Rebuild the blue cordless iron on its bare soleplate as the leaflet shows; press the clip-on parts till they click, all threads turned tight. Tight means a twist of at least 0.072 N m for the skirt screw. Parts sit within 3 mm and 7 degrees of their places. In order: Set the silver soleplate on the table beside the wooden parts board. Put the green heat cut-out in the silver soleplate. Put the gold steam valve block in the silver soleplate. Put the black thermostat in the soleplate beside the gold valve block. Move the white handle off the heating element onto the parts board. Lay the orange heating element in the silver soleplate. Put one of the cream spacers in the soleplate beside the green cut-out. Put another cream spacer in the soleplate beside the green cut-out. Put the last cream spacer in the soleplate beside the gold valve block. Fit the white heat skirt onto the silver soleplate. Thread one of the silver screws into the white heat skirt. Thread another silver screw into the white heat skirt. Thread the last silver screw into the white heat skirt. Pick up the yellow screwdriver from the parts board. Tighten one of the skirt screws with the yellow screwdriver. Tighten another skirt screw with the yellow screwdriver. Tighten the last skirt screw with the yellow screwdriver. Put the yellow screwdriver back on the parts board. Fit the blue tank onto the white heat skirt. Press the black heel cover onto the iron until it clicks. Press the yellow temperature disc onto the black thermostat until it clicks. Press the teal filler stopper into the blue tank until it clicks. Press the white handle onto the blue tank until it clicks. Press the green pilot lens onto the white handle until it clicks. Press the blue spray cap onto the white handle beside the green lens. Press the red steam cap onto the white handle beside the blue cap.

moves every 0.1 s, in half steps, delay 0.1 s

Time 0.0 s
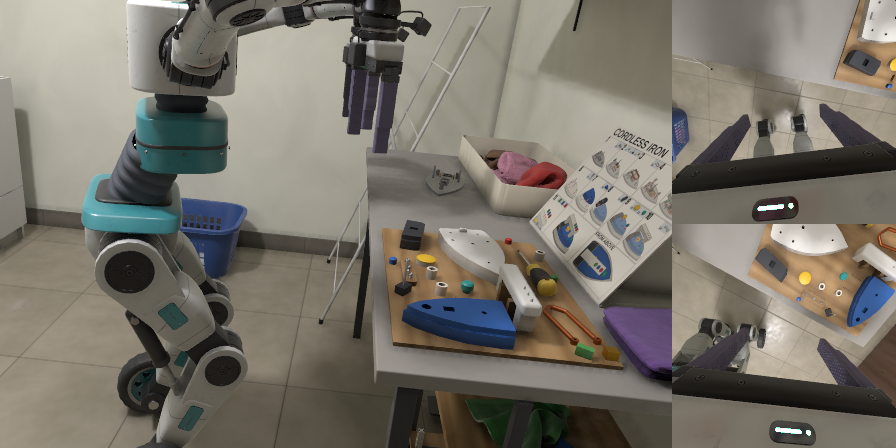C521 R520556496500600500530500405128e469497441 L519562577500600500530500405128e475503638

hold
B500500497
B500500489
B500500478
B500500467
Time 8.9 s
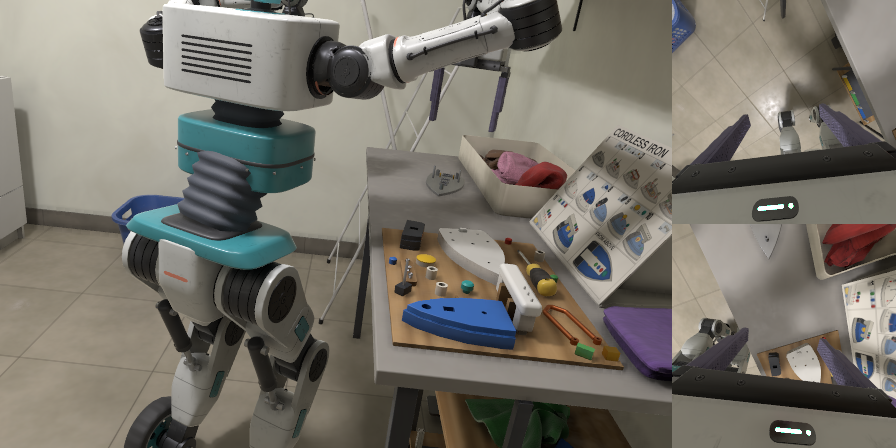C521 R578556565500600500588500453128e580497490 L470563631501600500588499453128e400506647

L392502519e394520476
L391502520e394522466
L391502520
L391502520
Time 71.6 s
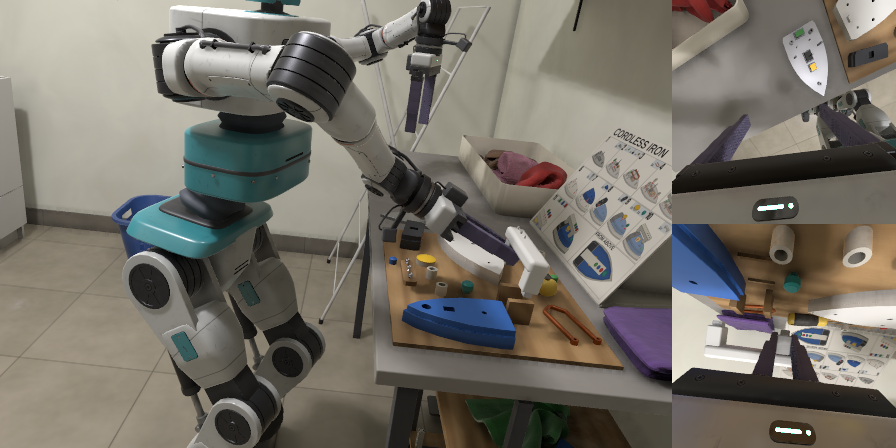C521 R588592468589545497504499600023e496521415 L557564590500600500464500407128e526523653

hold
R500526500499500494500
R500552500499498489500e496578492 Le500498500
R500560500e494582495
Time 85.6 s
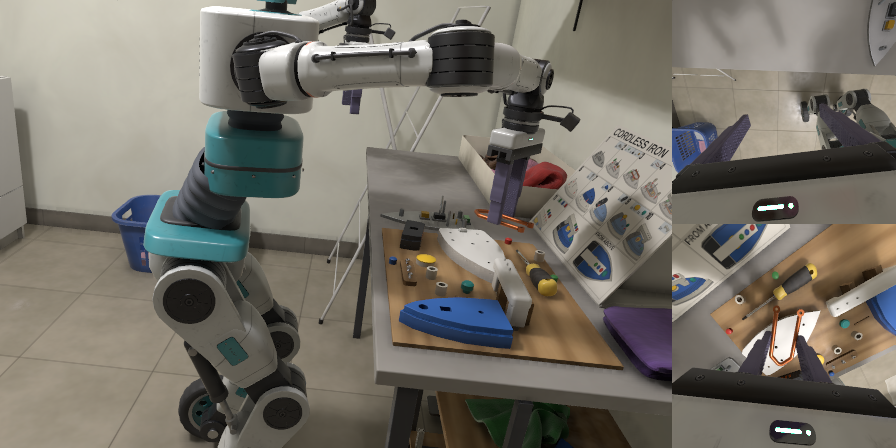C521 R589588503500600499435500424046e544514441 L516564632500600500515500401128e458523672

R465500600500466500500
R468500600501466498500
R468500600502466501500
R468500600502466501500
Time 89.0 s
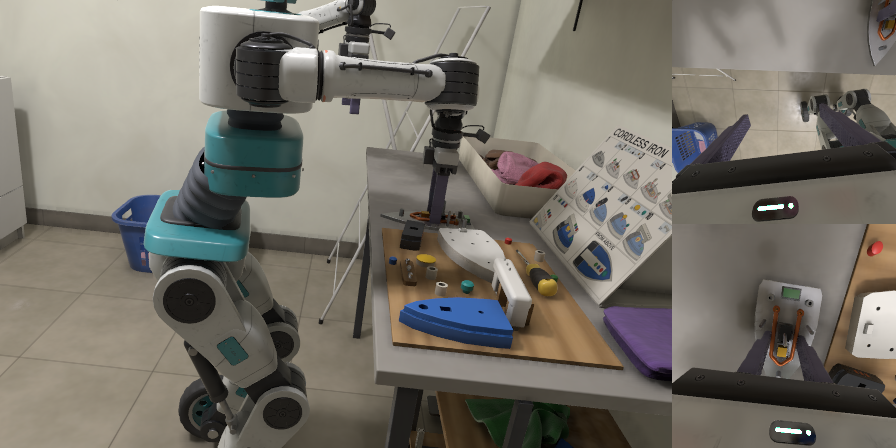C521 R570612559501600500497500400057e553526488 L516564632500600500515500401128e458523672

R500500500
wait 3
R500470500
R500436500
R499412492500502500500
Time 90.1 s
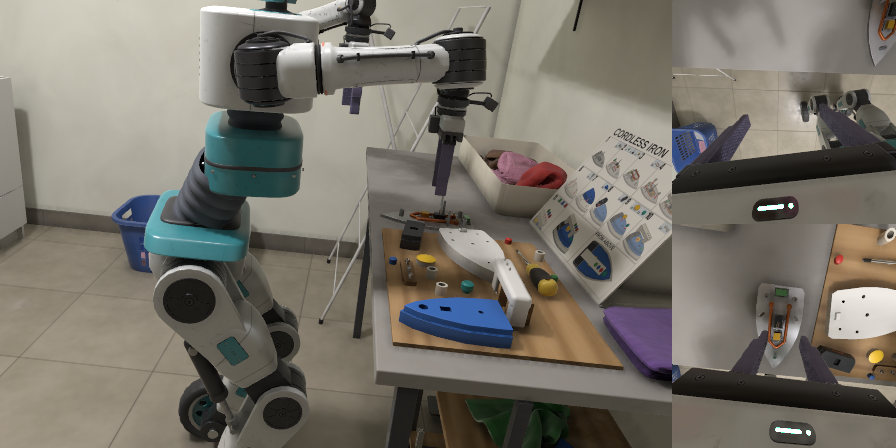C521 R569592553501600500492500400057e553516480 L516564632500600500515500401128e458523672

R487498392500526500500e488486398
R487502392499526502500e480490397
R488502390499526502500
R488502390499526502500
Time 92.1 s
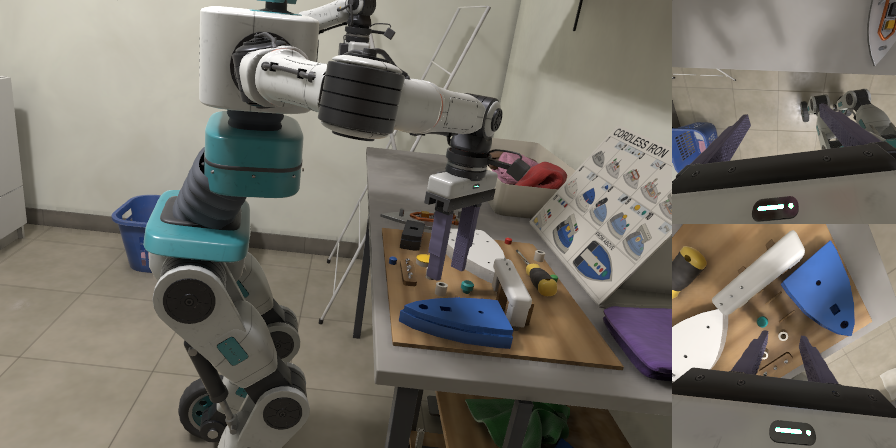C521 R558602463500600500427500432057e511523406 L516564632500600500515500401128e458523672

hold
hold
hold
hold
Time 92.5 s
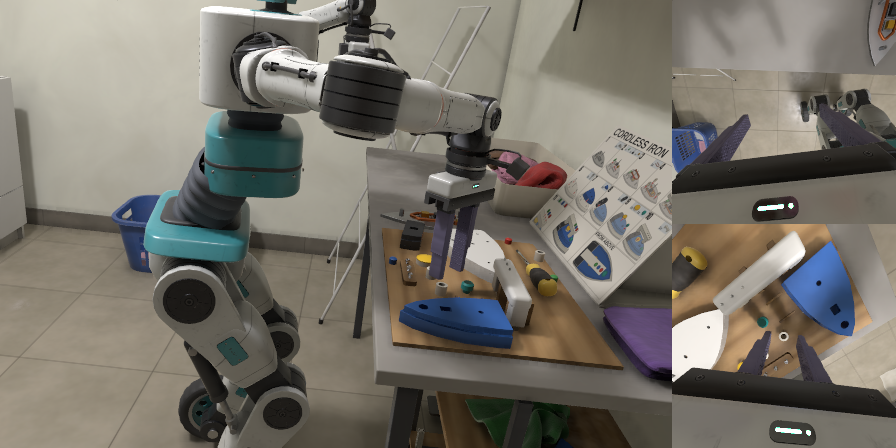C521 R559602464500600499427500432036e511523406 L516564632500600500515500401128e458523672

hold
R500504500
R500520500
R499538502
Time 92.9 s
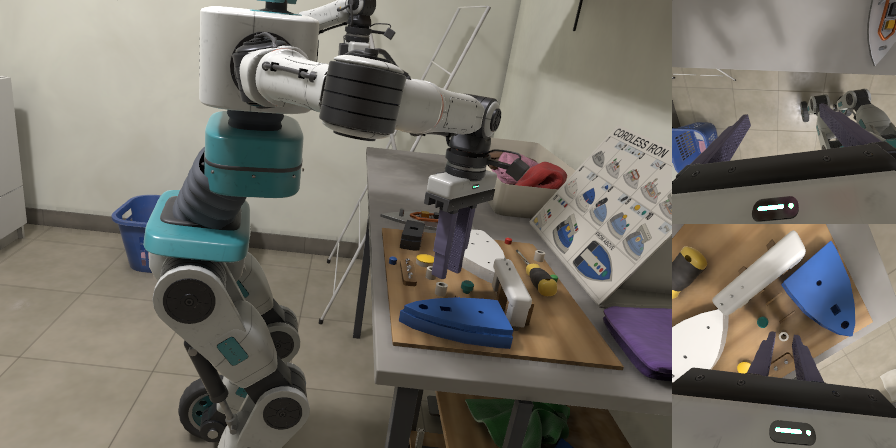C521 R559602464500600499427500432031e511523406 L516564632500600500515500401128e458523672

R499538502
R500528500
R500514500
hold
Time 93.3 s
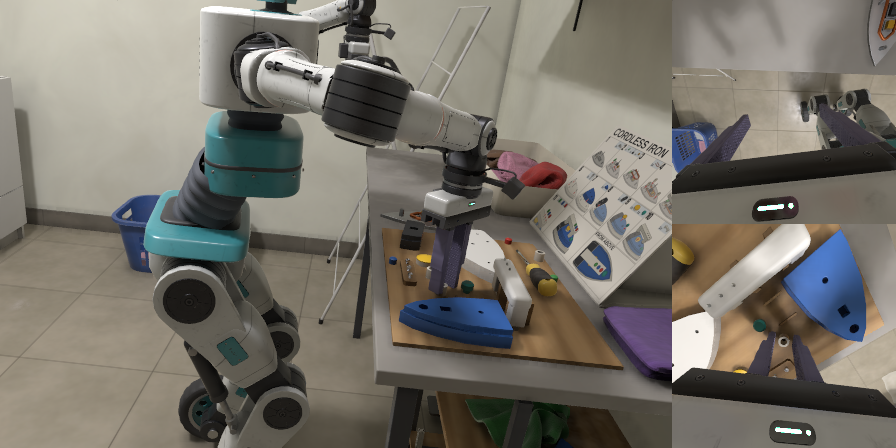C521 R558610464500600499427500432031e513525407 L516564632500600500515500401128e458523672

R500500500
hold
R500500500501500498468
hold
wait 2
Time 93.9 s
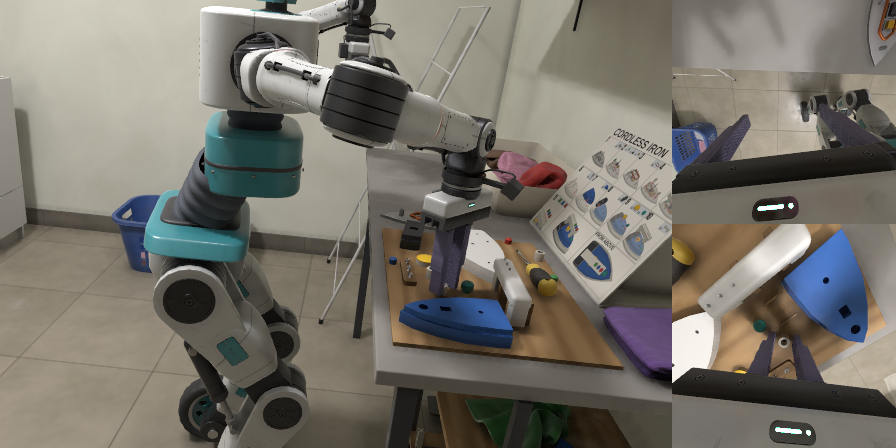C521 R559610464501600500427501432031e512525407 L516564632500600500515500401128e458523672

hold
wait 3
R500472500
R502442504e496482499
R508428525500504500500e515474510
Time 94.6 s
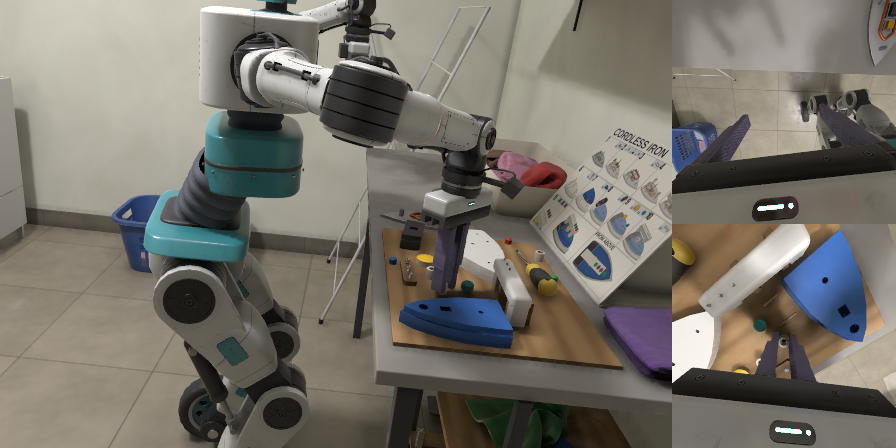C521 R558609464501600500427500432018e512525407 L516564632500600500515500401128e458523672

R517430549499508502500e543468527
R524454573500512503500e566468545
R528482589502516501500
R532496598500518500500
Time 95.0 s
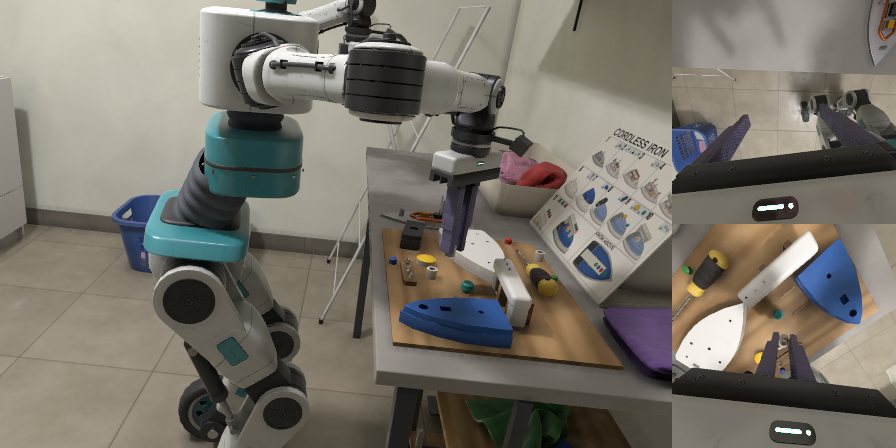C521 R562594474500600500423500436018e520518412 L516564632500600500515500401128e458523672

R533498599501516498500
R532500598501516498500
R532500598501516498500e558486580
R531498599501516498500
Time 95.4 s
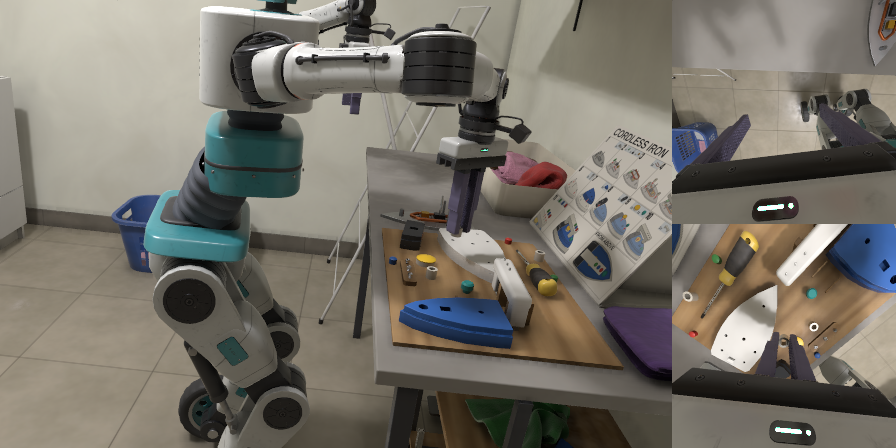C521 R568593492500600499416499445018e537515429 L516564632500600500515500401128e458523672

R532498598501518498500
R530500596501518498500
R532498598501516498500
R532498598503516497500
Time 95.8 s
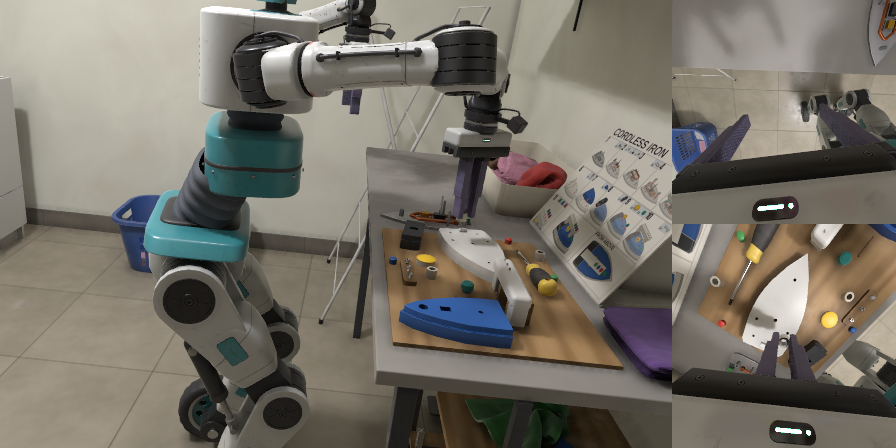C521 R576593517500600499409499458018e548514449 L516564632500600500515500401128e458523672

R533500596503516497500
R532498595501516498500
R530498591501516498500
R527498575500514497500
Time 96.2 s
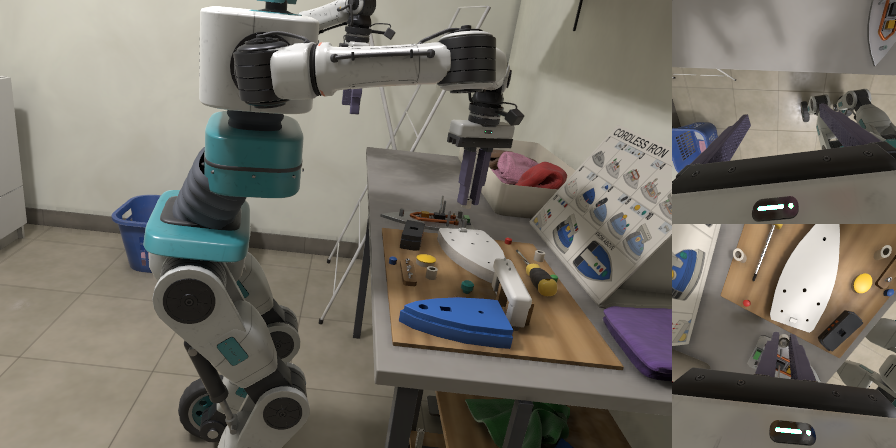C521 R582593535500600499405500468018e553515470 L516564632500600500515500401128e458523672

R520500555500510497500
R510500529
R504500508
hold
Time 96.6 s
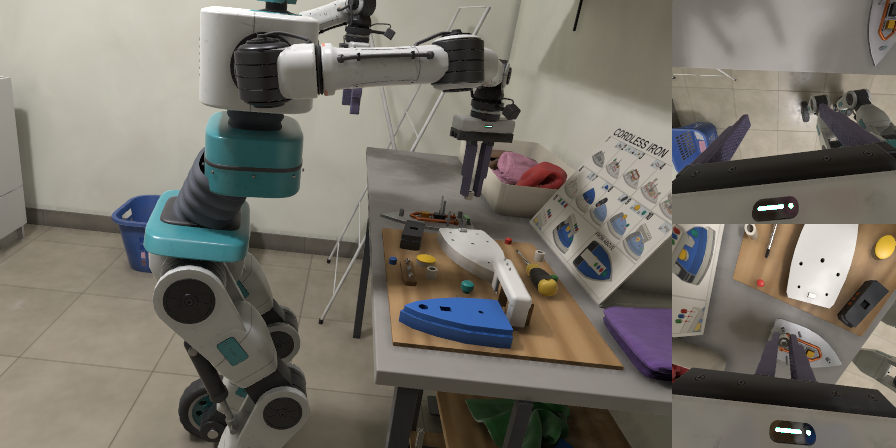C521 R586592551500600499403500477018e552517485 L516564632500600500515500401128e458523672

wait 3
R501500498
hold
R501500498
hold
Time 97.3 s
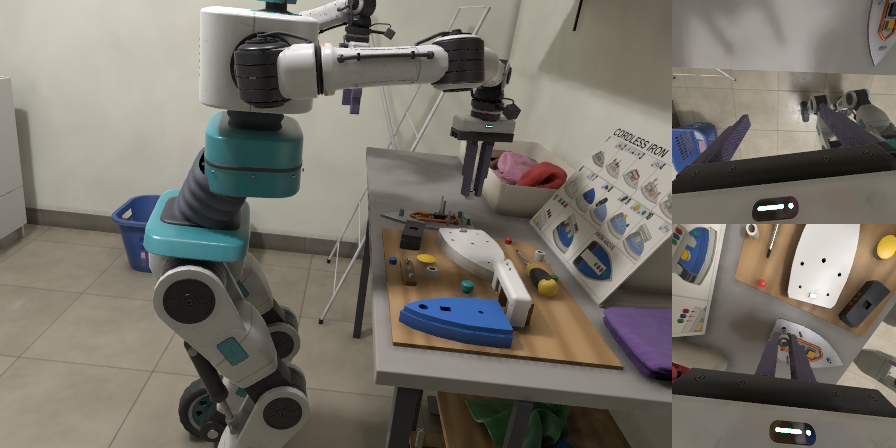C521 R587592550501600499403501477018e552517484 L516564632500600500515500401128e458523672

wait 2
R500526500
R500552500e500516500
R500556500e502522504
R500544500e502522501
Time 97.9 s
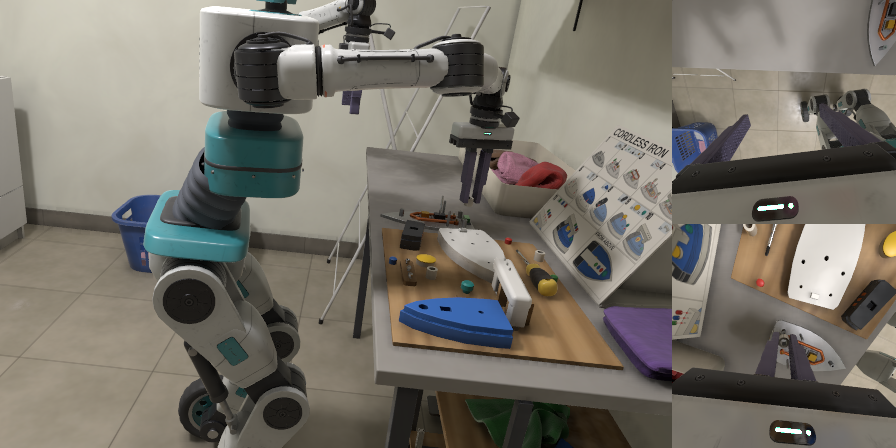C521 R587598550501600499403501477018e553519485 L516564632500600500515500401128e458523672

R502532501
R500522500
R500512500
hold
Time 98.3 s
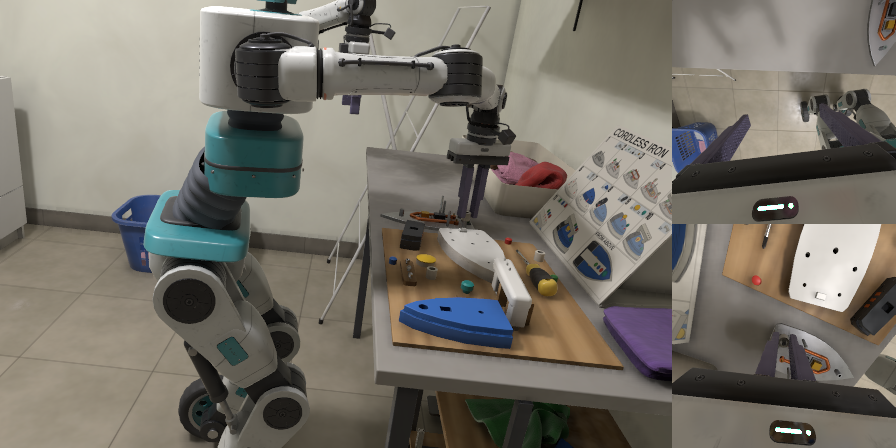C521 R587605550501600499403500477018e553523485 L516564632500600500515500401128e458523672

hold
R500500500
R500496500
R500494500
R500496500
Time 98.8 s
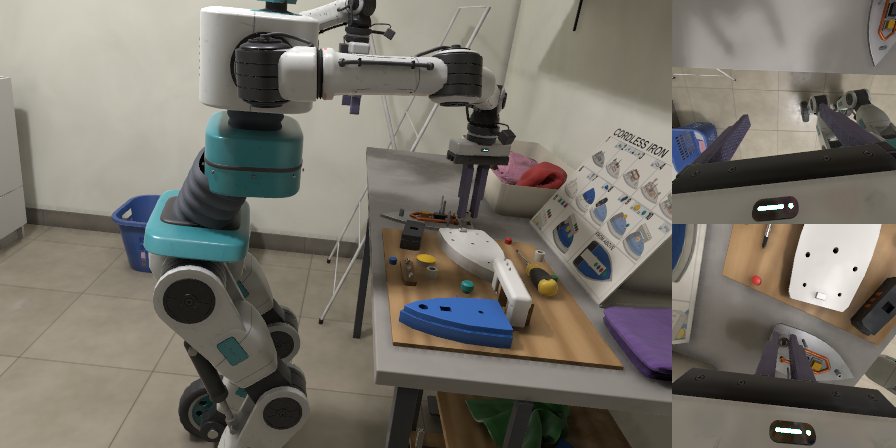C521 R587605550501600499403501477018e553523485 L516564632500600500515500401128e458523672

R500500500
R500504500
R500506500
R500508500
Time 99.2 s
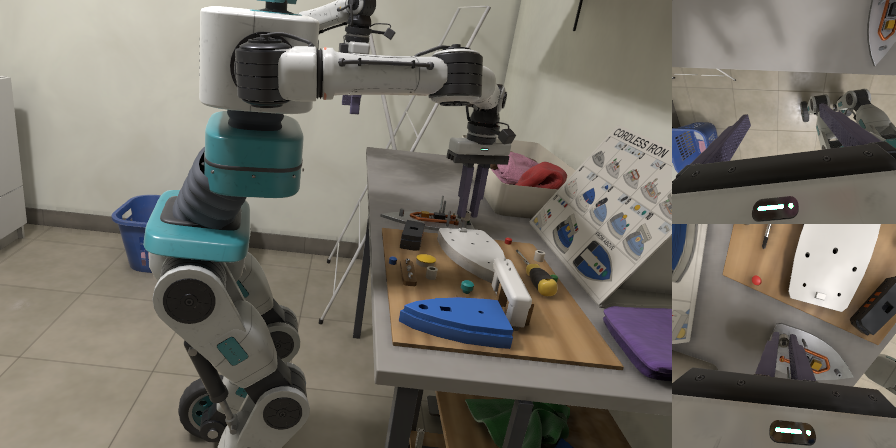C521 R587605550501600499403501477018e553523485 L516564632500600500515500401128e458523672

hold
hold
hold
R500510500
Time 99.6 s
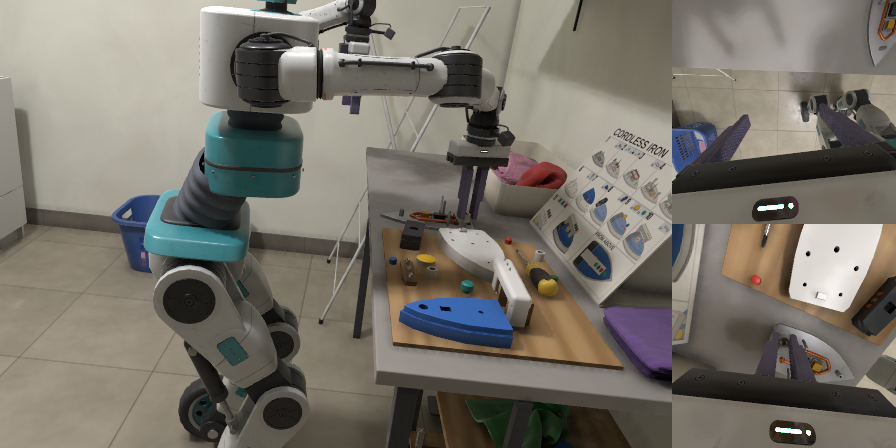C521 R587606551501600499403501477018e553523485 L516564632500600500515500401128e458523672

R500520500
R500520500
R501512498
R500506500
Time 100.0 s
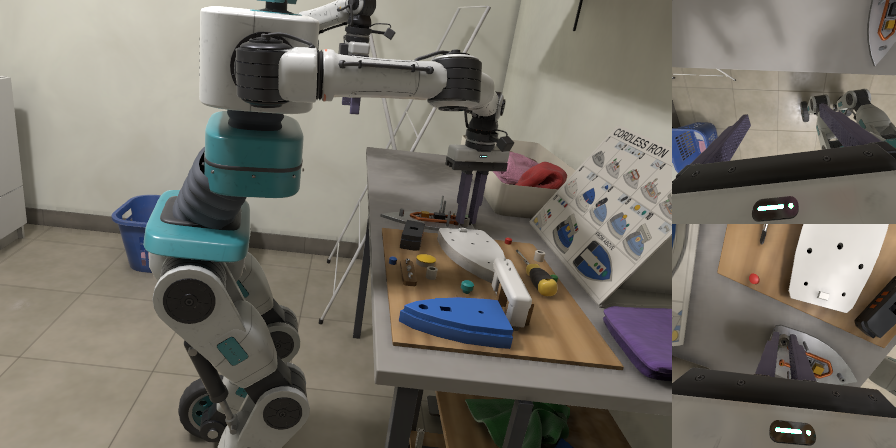C521 R587609551501600499403500477018e553525486 L516564632500600500515500401128e458523672

R500502500
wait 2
R500502500500500500510
R500502500500500500507
hold
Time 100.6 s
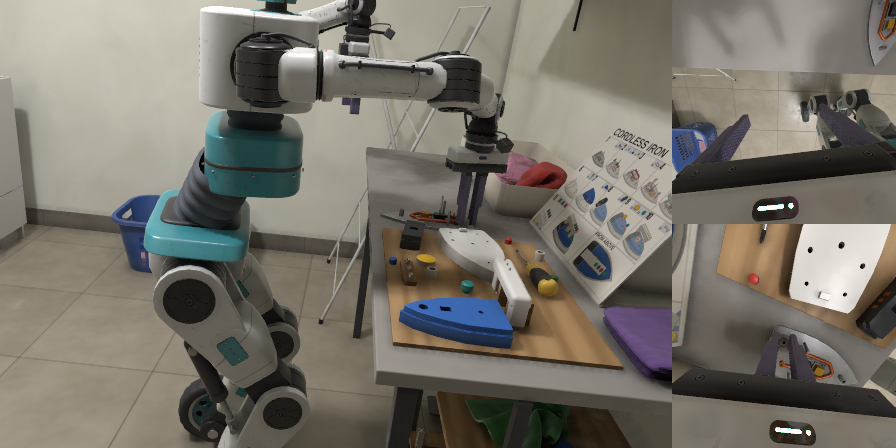C521 R587610550501600499403501477018e553525486 L516564632500600500515500401128e458523672

hold
hold
hold
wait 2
R500472500500500500507
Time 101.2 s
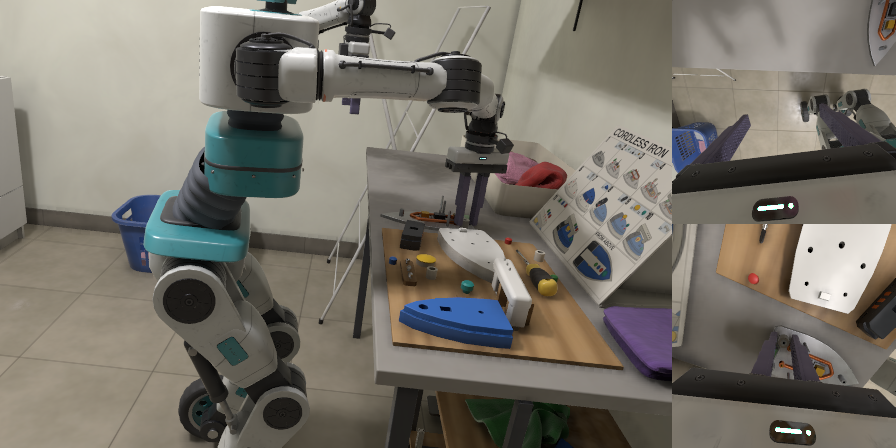C521 R587610550501600499403501477025e553525486 L516564632500600500515500401128e458523672

R498444496
R489434473500504500500
R476442447502506501500
R469464424502508501500
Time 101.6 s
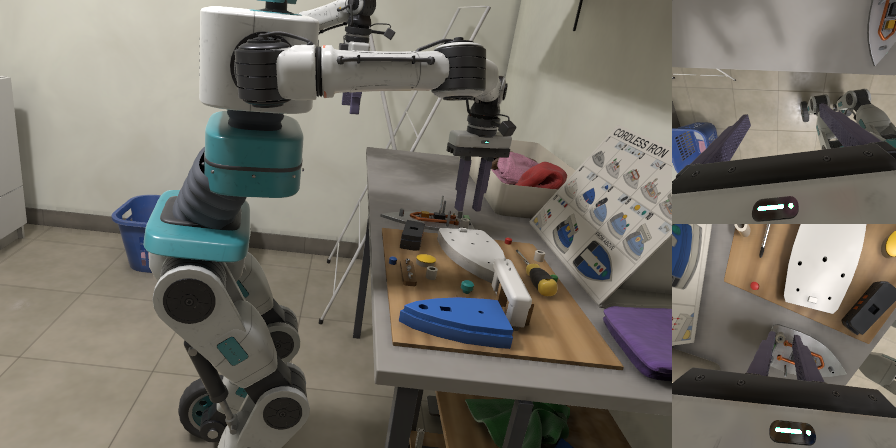C521 R585599547501600500402501479032e553520482 L516564632500600500515500401128e458523672

R463488411500508500500
R459500408499510502500
R458500405499510502500
R458502405499510502500e472486408
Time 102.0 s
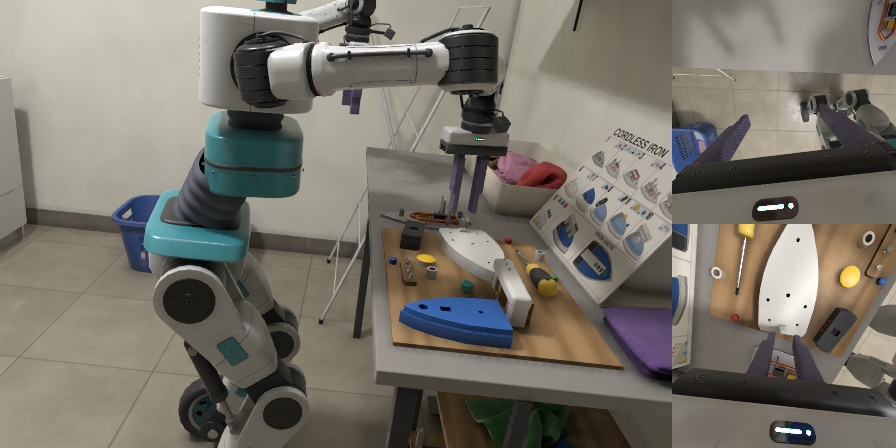C521 R577595528502600500401502486032e551515461 L516564632500600500515500401128e458523672

R458502405500510503500
R458502405499510504500
R458502405497510503500
R458502405499510502500
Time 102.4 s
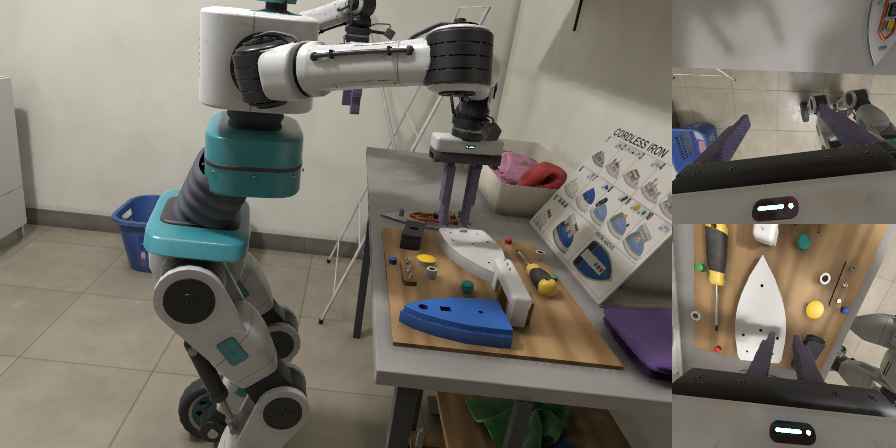C521 R568596507501600501400501493032e543513440 L516564632500600500515500401128e458523672

R460502406499510502500
R459504408499510502500
R461510415499510502500
R474524440499506502500
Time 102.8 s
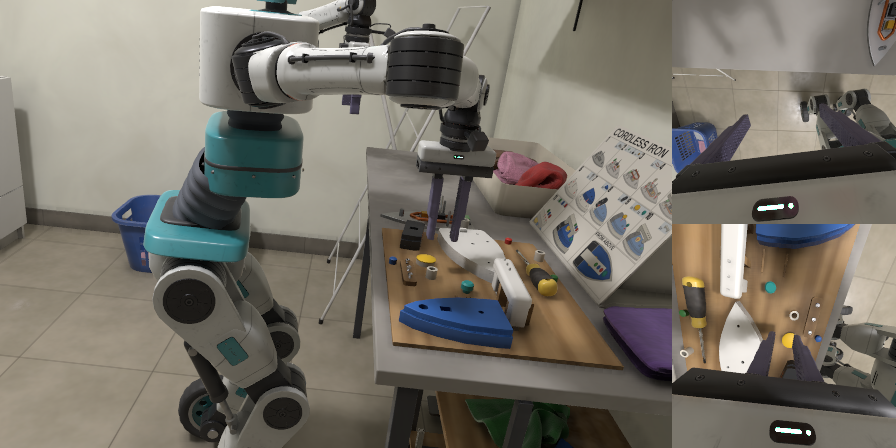C521 R559596487501600501400501501032e530516421 L516564632500600500515500401128e458523672

R487534469499504502500e481510485
R494526488
R500508497
hold
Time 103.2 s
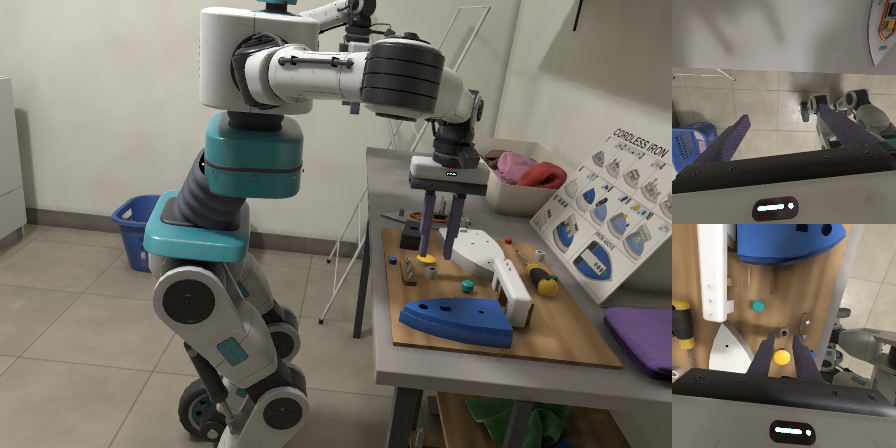C521 R556602480501600500400501503032e523518414 L516564632500600500515500401128e458523672

hold
R500522500
R500540500
R500538500
R500526500
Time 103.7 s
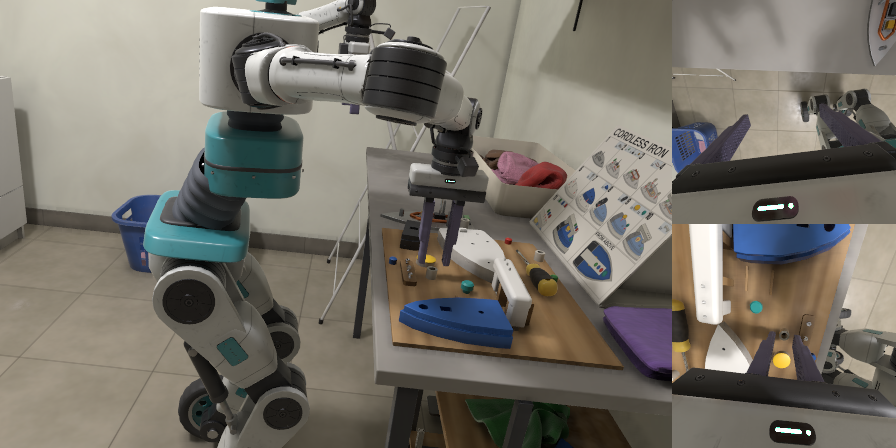C521 R556606480500600500400500503032e524520415 L516564632500600500515500401128e458523672

R500514500
hold
hold
hold
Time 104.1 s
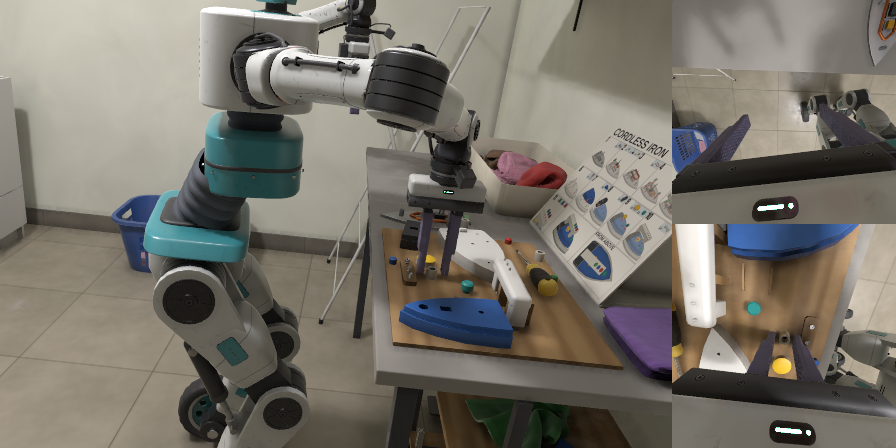C521 R556610480500600500400500503032e524521415 L516564632500600500515500401128e458523672

hold
R500500500500500500468
hold
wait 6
R500468500
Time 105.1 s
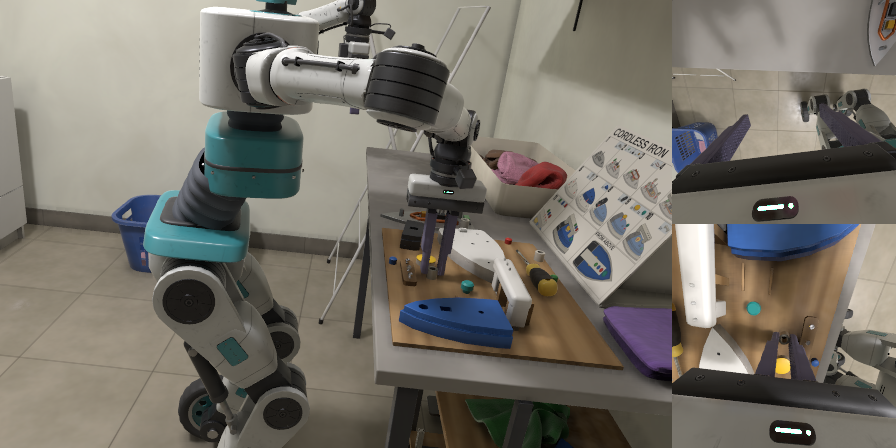C521 R556610480500600500400500503018e524521415 L516564632500600500515500401128e458523672

R500436503
R503412513
R509408528499502502500e515458520
R522434559499506502500
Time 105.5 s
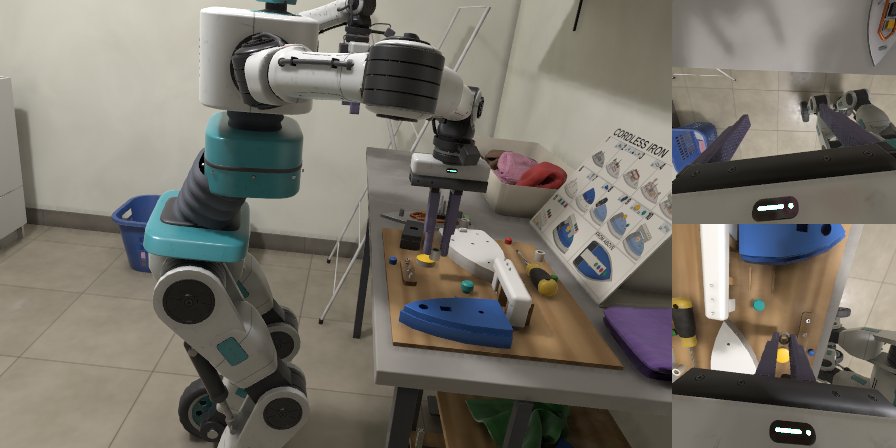C521 R557597481501600500400501503018e523518415 L516564632500600500515500401128e458523672

R532466588500508500500
R537488601500508500500
R538498605501508498500
R538502605503510500500e557486598
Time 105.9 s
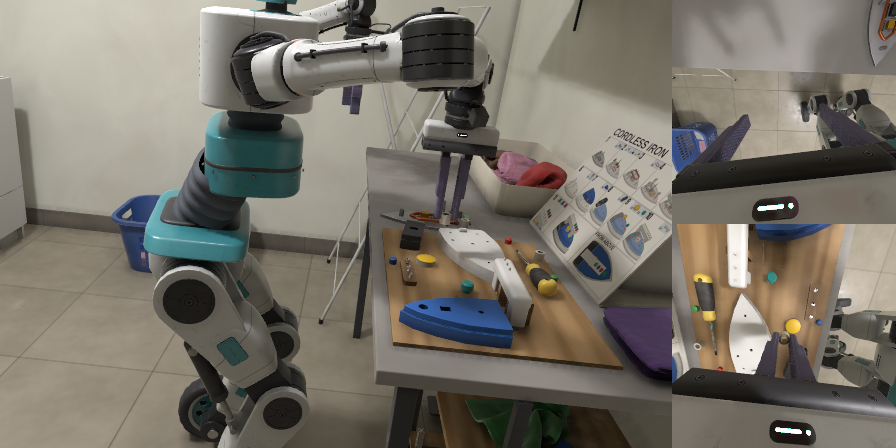C521 R563588498500600499400500509018e536510429 L516564632500600500515500401128e458523672

R538500605503510500500
R537500604501508498500
R537502604501508498500
R540500604503510497500
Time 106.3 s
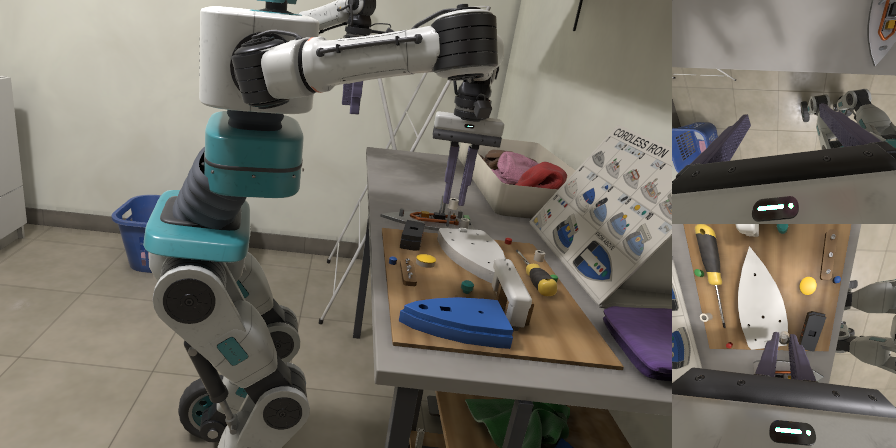C521 R571588521499600499401499515018e547508452 L516564632500600500515500401128e458523672

R540500604503510497500
R540500604503508497500
R540502604501508498500
R540500604500508497500
